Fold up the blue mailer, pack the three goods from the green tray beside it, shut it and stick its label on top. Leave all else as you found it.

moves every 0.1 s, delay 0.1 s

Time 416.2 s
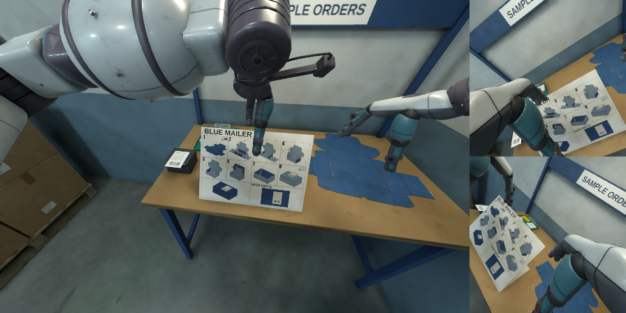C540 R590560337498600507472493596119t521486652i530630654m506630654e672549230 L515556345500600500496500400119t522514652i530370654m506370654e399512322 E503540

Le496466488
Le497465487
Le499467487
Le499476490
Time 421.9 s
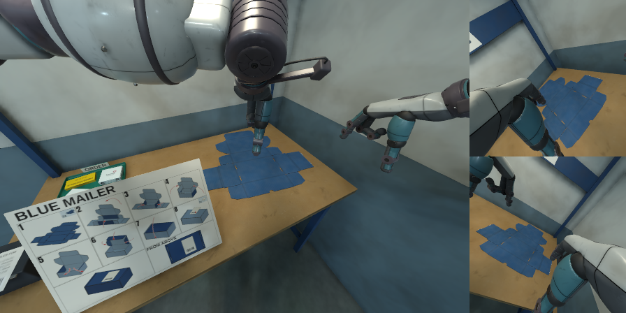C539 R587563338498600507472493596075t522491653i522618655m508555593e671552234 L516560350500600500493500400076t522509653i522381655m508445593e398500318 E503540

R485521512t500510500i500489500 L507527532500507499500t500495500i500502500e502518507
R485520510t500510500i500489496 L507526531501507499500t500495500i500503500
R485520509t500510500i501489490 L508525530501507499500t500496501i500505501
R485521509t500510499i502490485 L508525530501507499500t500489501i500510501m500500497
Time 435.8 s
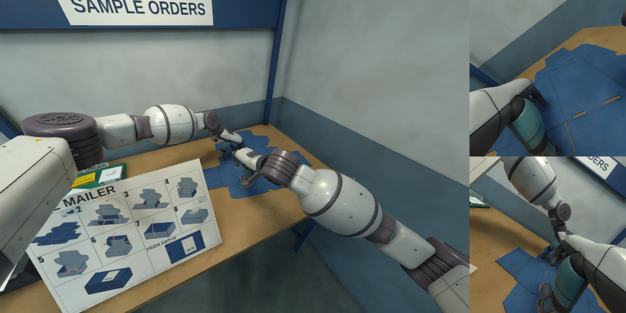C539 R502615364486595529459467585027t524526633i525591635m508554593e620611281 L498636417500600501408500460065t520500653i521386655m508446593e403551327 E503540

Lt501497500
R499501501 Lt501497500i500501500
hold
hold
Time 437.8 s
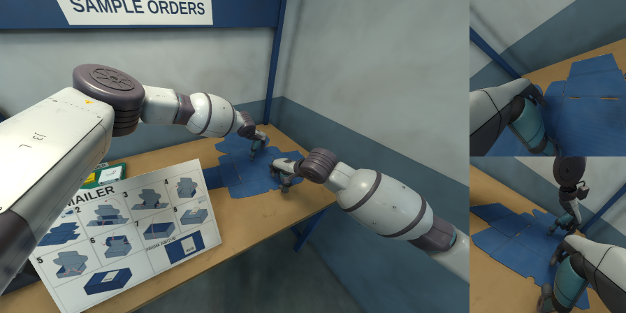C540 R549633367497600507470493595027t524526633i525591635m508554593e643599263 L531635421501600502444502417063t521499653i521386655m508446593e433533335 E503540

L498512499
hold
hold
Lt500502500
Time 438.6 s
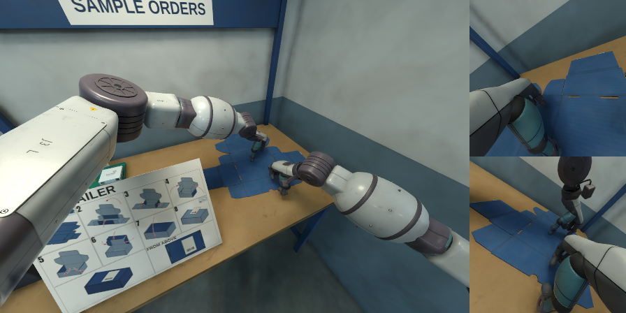C539 R548638367498600506471493595027t524526633i525591635m508554593e643601263 L531636422500600500444500417061t520497653i521386655m508446593e434535335 E503540

R499514504e499502499 L498515501502500499500
R498508508
R497507512 L499515500t502503500
R496507514 L499515499
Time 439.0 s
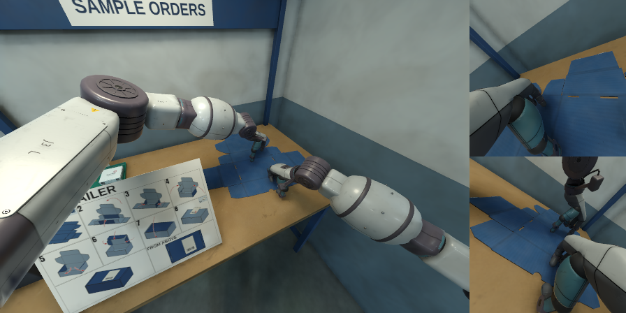C539 R548640369498600507471493595026t524526633i525589634m508554593e642602265 L531636422500600500444500417061t520497653i521385655m508446593e434535336 E503540

R497507512 L499515499t503504499
Ri500503502
R499506507501500501500t500502500 Lt505506499
R499502507502500501500t500503500
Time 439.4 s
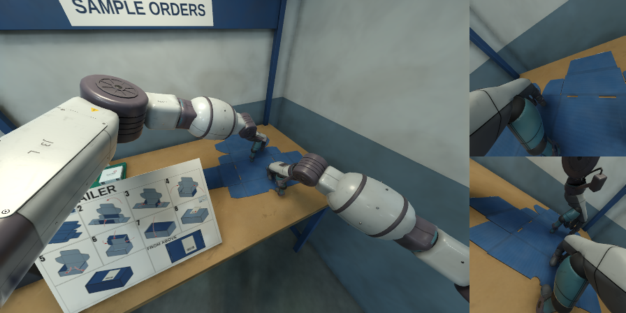C539 R547640371498600506471493595029t524523634i525591635m508554593e640602267 L531636422500600500444500417061t519496652i521385655m508446593e434535336 E503540

R499499507504500501500i499502501 Lt506506500i501502500
R499495506507500502500t499505499 Lt506507501
R499493506511500504500i500499499
R500490506514500505500t499507496 Lt506506501i500501500
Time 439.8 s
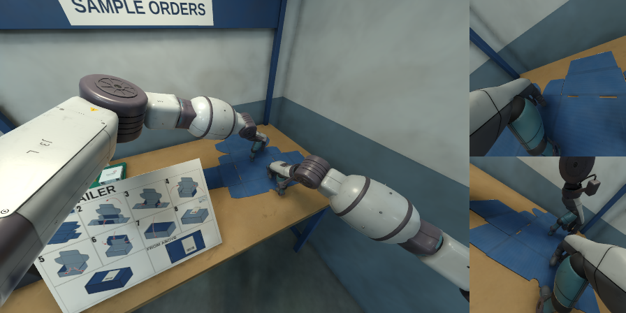C539 R547638371495599515471485594032t524521636i524592636m508554593e642603262 L531636422500600500444500417063t521499653i522386654m508446593e434535336 E503540

R500491505513500504500t499508495 Lt506505500
R499494505t500509495
Rt500508495 Lt505502500
Rt501500500
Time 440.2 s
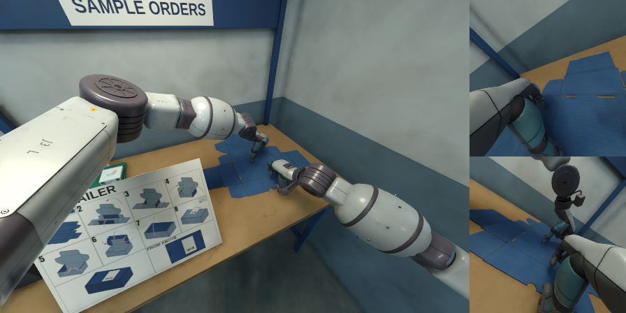C539 R547635372492596526472473592023t524529631i525591635m508554593e644604258 L531636421500600500444500417066t522502653i522386654m508446593e434535335 E503540

Rt500497502 Lt504500500
Rt500496502 Lt503499500
Lt503498500
R501502501
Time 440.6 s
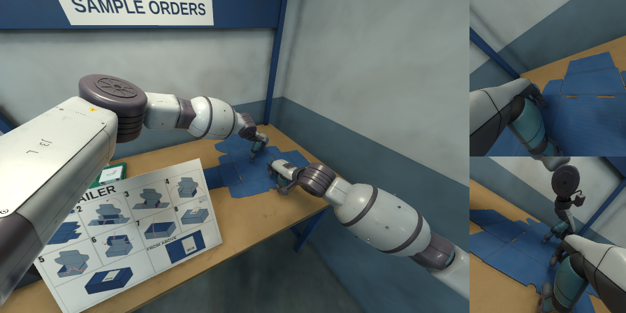C539 R547635372492596526472473592027t524526633i525591635m508554593e644604258 L531636421500600500444501417066t522502653i521386654m508446593e434535335 E503540

R501502500 Lt503497501i500501501
hold
Lt503496501
hold
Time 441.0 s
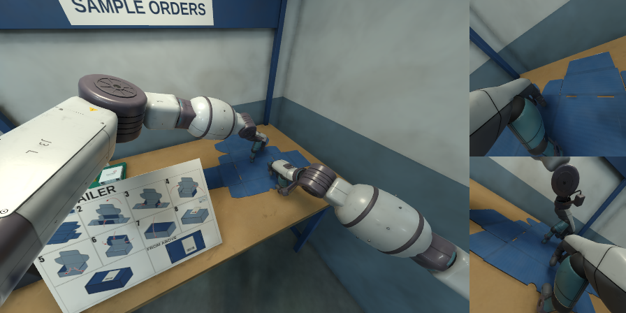C539 R547635372492596526472473592027t524526633i525591635m508554593e644604257 L531636421500600501444501417065t522501653i521386655m508446593e434535335 E503540

R500501502499500500500 Lt503495500
R501501499495500498500 L499514501
R502500496489499497500 L499514502t503494501
R503499495486499496500 Li500501500
R503499495486499496500 L499514502t502493501
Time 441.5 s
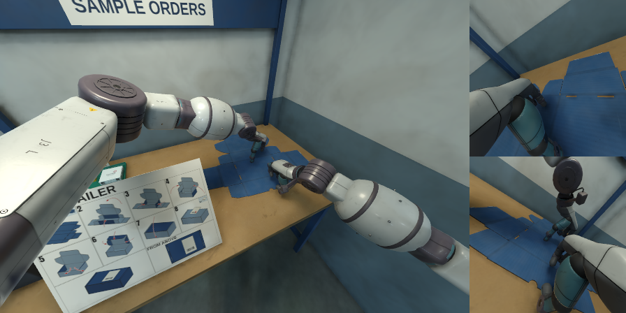C539 R548634370495599515470485594027t524525633i525591635m508554593e644601262 L531636422501600501444501417065t522502653i522386655m508446593e434535336 E503540

R502508497491500497500e499493511 Lt502492501
R501516500 Lt502491501
R501520502
R501518503 Lt501490501
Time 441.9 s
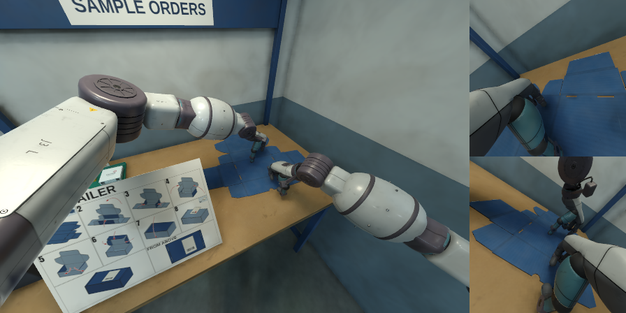C539 R548638368498600507470493595027t524525633i525591635m508554593e643600264 L531636421501600501444501417065t522501653i521386655m508446593e433535336 E503540

R499512506
R498507510 Lt501489501
R497507513t500500501 L499514502t501489501
R497507514 L500514501i500501500
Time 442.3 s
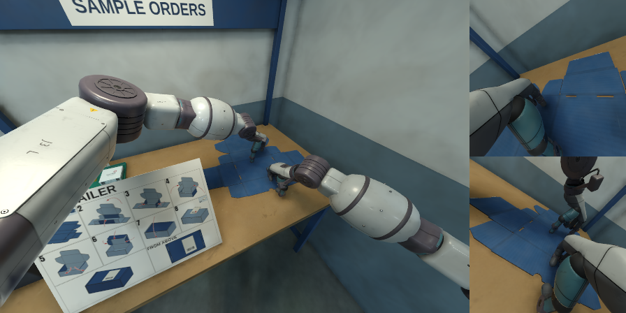C539 R547640371498600507470493595026t524525632i525589634m508554593e641602266 L531636422500600500444501417065t521500653i521385655m508446593e434535336 E503540

R498507510i499502502 Lt502488502
R499507508i499502501 Li500502500
R499505507 Li500503500
R499501507502500501500t500503500
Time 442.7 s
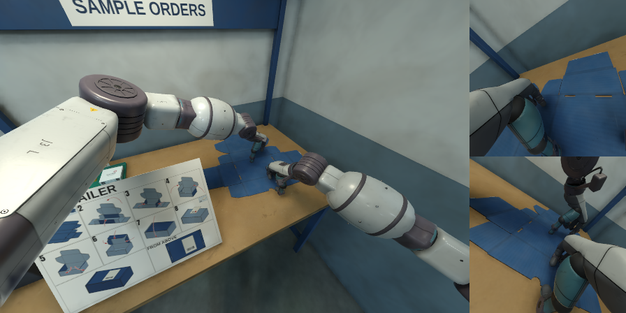C539 R547640372498600506470493595030t524523634i525591635m508554593e640602267 L531636421500600500444500417063t520498654i521385654m508446593e434535336 E503540

R499497507506500502500t500504499 Lt504490501i501503500
R500494506510500503500
R500492505513500504500t500506497i500499500
R500490505514500505500t500507497 Lt504491500
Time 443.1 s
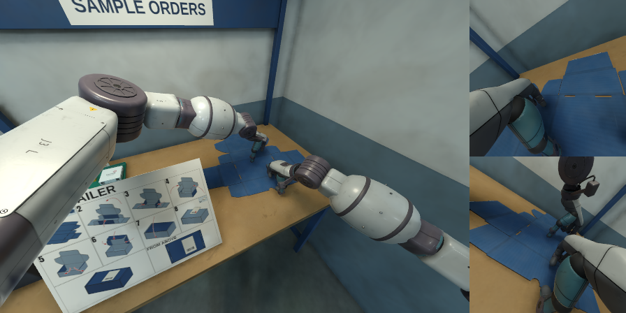C539 R547637372495598518470482594031t524522635i524592635m508554593e642603262 L531636421500600500444500417061t521497654i521386654m508446593e434535336 E503540

R499494504510500504500t500507496
R499498505t500507496
Rt500507496 Lt505493501
Lt505494501i501501501
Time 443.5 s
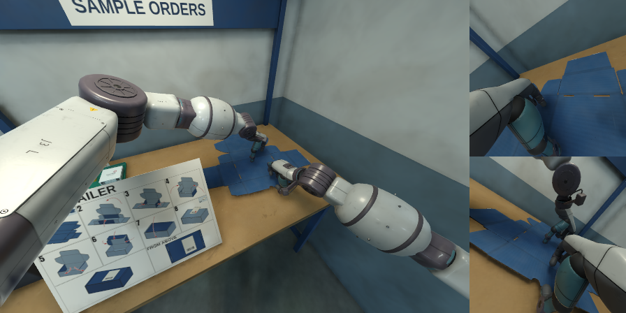C539 R547635373491596526471472592025t524528632i525591635m508554593e644604258 L531636421500600500444500417060t521496653i521386654m508446593e434535336 E503540

Rt500499501
Rt500496502 Lt504494501i500500501
Lt504495501
R501502502
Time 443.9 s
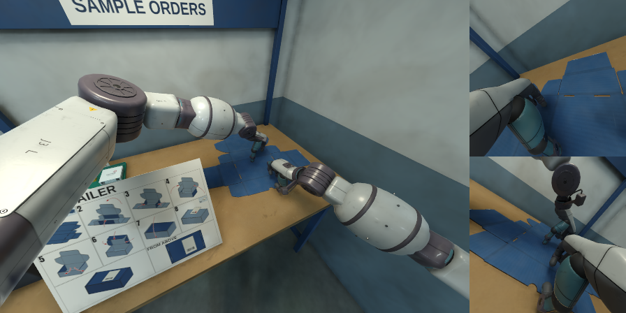C539 R546635373491596526471472592026t524526633i525591635m508554593e644604258 L531636421500600500444500417060t521496653i522387655m508446593e434535336 E503540

Lt504496501i499499500
hold
R501502502 Li499498499
Lt505497500
R501501501497500499500 L499515501i500497499
R502500499491500497500 L499515502
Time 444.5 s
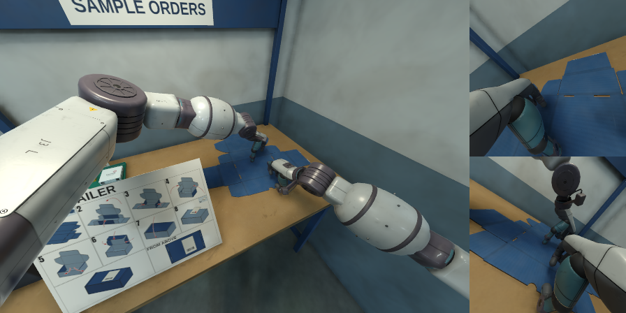C539 R547635373492596525471474592027t524525633i525591635m508554593e644604259 L531636421500600500444500417060t521497653i521387655m508446593e434535335 E503540

R503499498487499496500 L499515503t505497501
R504499497486499496500 Lt504498501i500497500
R503504498489499497500
R502511499494500498500
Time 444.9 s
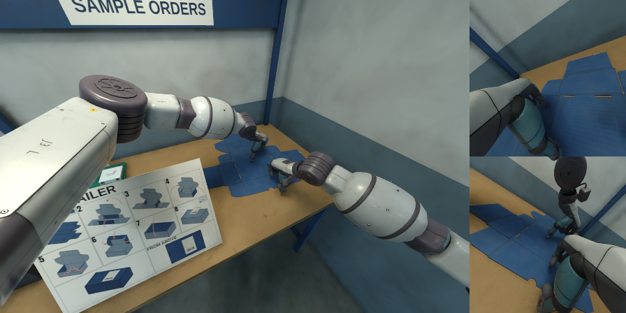C539 R548635371497600509469491595027t524525633i525591635m508554593e643600265 L531636422500600500444500417062t522498653i521385655m508446593e434535335 E503540

R501518501e499501501
R501520502
R500515505 Lt503497501
R498509508 Li500499500
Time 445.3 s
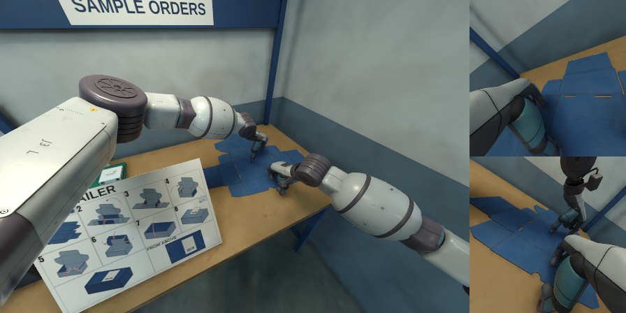C539 R548640371498600507469492595026t524525633i525590635m508554593e642601265 L531636422500600500444500417062t522498653i521385655m508446593e434535336 E503540

R497508511499500500500
R496508513t500500501 L500515500i500501500
R497508512i499503501 L500515499t503499500
Ri499503501
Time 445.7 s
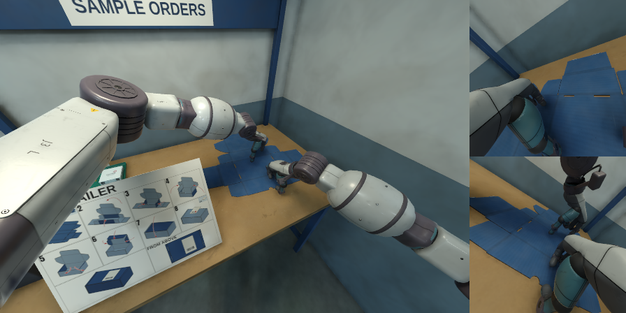C539 R547640374498600506469493595030t524522634i525590635m508554593e640601269 L531636422500600500444500417060t519495654i521385655m508446593e434535336 E503540

R498507509t500504500i499503501 Lt505501500i500501500
R498504509502500501500 Lt506502500
R498500509505500502500t500506499 Lt506503501i500501500
R499498508508500503500t500507498i500499500 Lt507503501i500501500
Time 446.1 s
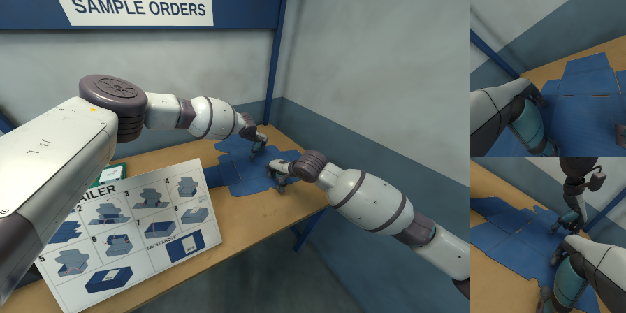C539 R547639374497600508469491595032t524521636i524593636m508554593e640601268 L531636421500600500444500417061t520497653i521385654m508446593e434535336 E503540

R499494506511500503500t500508496i500498499
R499491505514500505500 Lt506502500
R499492505513500505500t501509495 Li501501500
R499496505 Lt505500500
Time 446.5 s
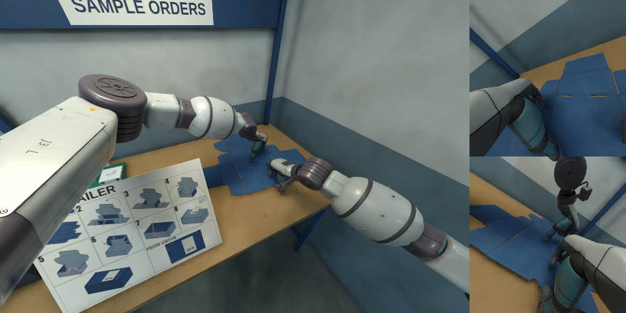C539 R547635375492597524470475592029t524523634i525591635m508554593e643603261 L531636421500600500444500417063t522499653i521385654m508446593e433535336 E503540

Rt501508496
Rt501508496 Lt504499500
Li501502501
R498497507502500501500
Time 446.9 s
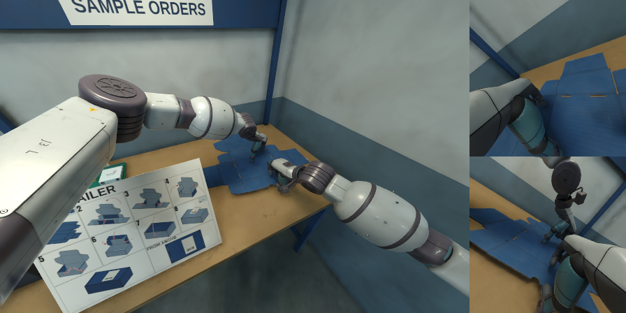C539 R547635375491596525470473591027t524525632i525591635m508554593e643603259 L531636421500600500444500417064t522500653i521385654m508446593e433535336 E503540

R498491509505500502500 Lt504498500
R497486512506501502500t501506498
R496484514506501502500
R495483517506500502500 Lt503496501
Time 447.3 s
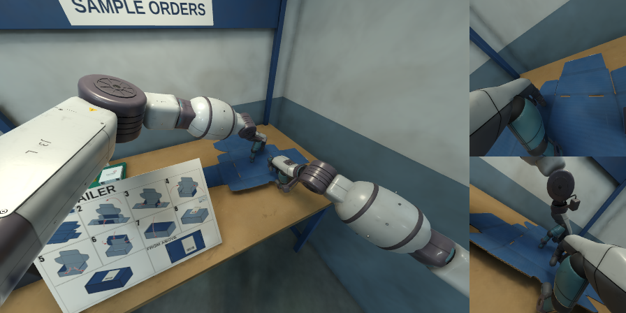C539 R546630377489594532471466589026t525527631i525591635m508554593e643604259 L531636421500600501444501417064t522500653i521385655m508446593e433535336 E503540

R494483520506500502500t500505499e494500510
R496485526503500501500t500504500
R502491530499500500500t500503501 Lt503496501i501503500
R508498533496500499500t499501502
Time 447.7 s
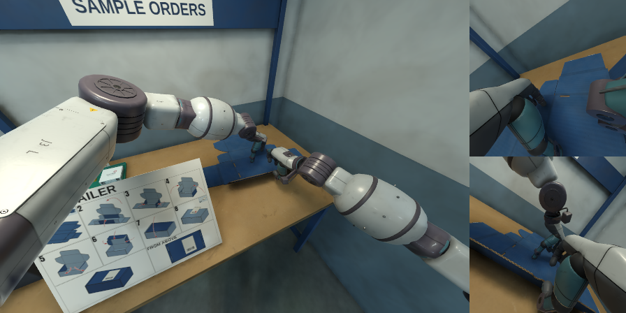C539 R545622385488593535471463588024t525529631i525591635m508554593e642602265 L531636421500600500444500417064t522500653i522385655m508446593e434535336 E503540

R512502532494500498500t499501502 Lt502496501
R514504531492500497500t499500502 Lt501495501
R515507530490500497500
R515509530489500496500t499501501 Lt501494501
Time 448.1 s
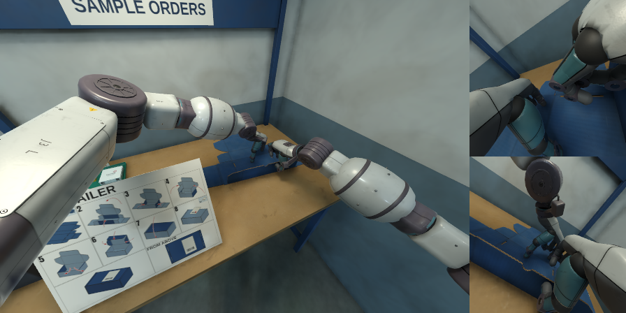C539 R551624396491596525470474592026t525526634i525591635m508554593e638598274 L531636421500600500444500417064t522500653i521385654m508446593e434535336 E503540

R515511529488500496500t498501500
R512514529486500495500 Li500503501
R505518528484500495500 Lt501493501i500504501
R500517522487500496500t499502499e478490530
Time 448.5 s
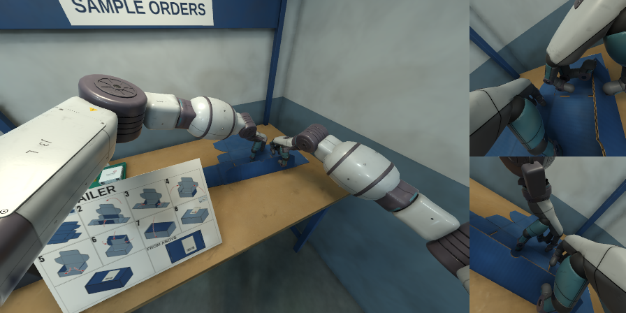C539 R555629406498600506469494595027t524525634i525591635m508554593e631594287 L531636421500600500444500417064t521499653i521385655m508446593e433535336 E503540

hold
R501495505498500499500t499502499 L499508501
R501477503t499502499 L498495501t501492501i501504500
R498463498502499500500 L491488501502504499500
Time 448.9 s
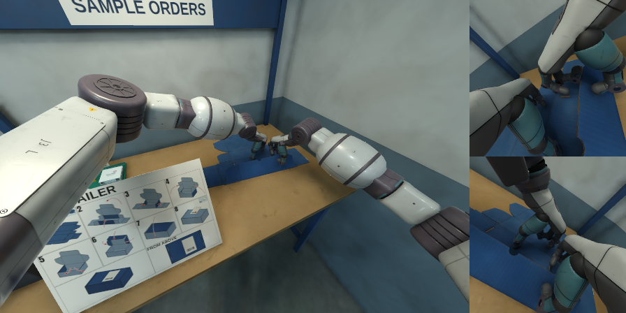C539 R555627408500600499469500595027t523526633i525591635m508554593e628590291 L531635420500600500444500417059t522496654i521388655m508446593e432534335 E503540

R493460487505498501500 L477487500502511499500t500498500i501500500e471494495
R487467472508496503500t500501499 L465493497501516499500t499504500i500497500e462503493
R482478460512495505500t501500500 L461496496500517499500t499505499i499497500
R478488453514494506500t501499500 L462498497499518500500
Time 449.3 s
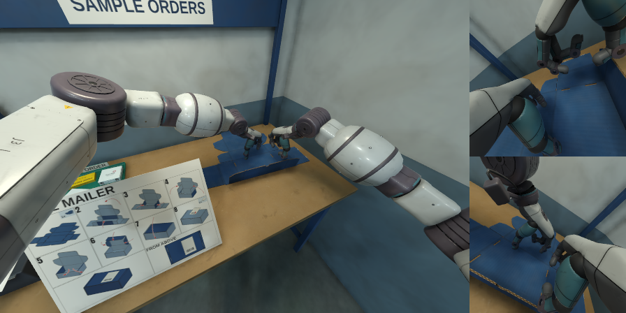C539 R551613398496599511465488593025t523527633i525591635m508554593e635589284 L520631420501600502430502429059t522496654i522387655m508446593e420535332 E503540

R475493451514493506500e524511462 L463500497499518500500
R469495455512494506500e515511470 L463500498500518499500t500501500
R461499461509495505500t500499500 L461500497500518499500
R453502468505496503500 L466503498499516500500
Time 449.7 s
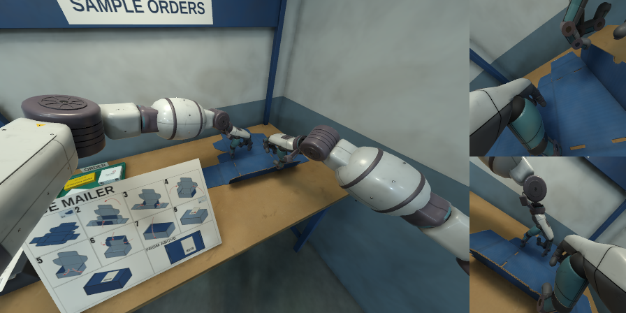C540 R538611381487595528459470586026t524526633i525591635m508554593e641594272 L504631418501600502414502449062t522498653i521386655m508446593e405545328 E503540

R448506475 L475509498499512500500
R446507480500499501500 L486515500499507500500e497514498
R445508481 L495519500499503500500e502511500
R446507481500499500500 L500516500
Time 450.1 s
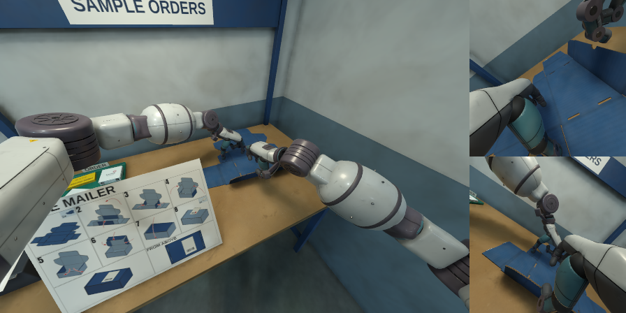C540 R516613371485595529458468585027t524525633i525591635m508554593e630604277 L497635418502600501409502459063t522499653i521386655m508446593e402551326 E503540

R445507481e463521519 L500511499
R457506486e470515515
R477504494
hold
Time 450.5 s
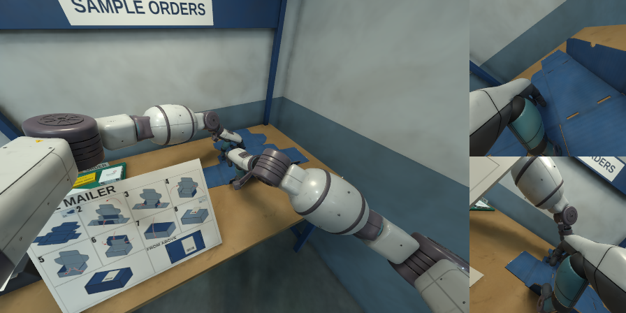C539 R499615365485595529457468584027t524525633i525591635m508554593e618611283 L498636418500600500409500459063t521499653i521386655m508446593e404551327 E503540

hold
Lt501498501
hold
R499501502 Li501499500
R498501502
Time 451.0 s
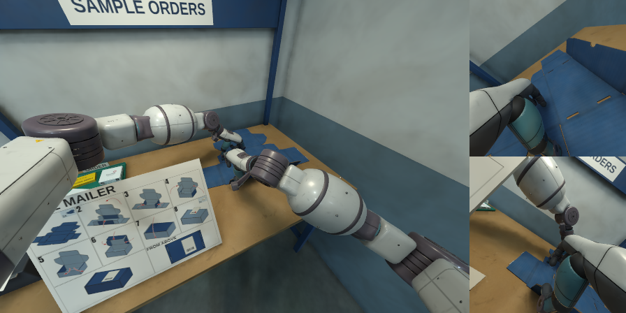C539 R499615365485595529457468584027t524525633i525591635m508554593e618611283 L498636418500600500409500459063t521499653i521386655m508446593e404551327 E503540

R498501502 Lt502498500
hold
hold
Lt502498500
